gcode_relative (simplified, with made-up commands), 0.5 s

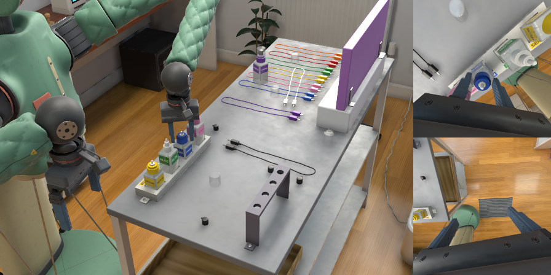R 524 -444 287, 0 0 -100, 0 -100 0, 110. L 526 88 92, 0 0 -100, -91 -42 0, 47. Base. Camera 1051 -1091 998, -29 76 -58, 95 32 -4

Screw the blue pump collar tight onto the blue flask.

T2 G91 G1 X0.1 Y0.0 Z0.1 A-0.3 B0.3 C56.6 S46.5
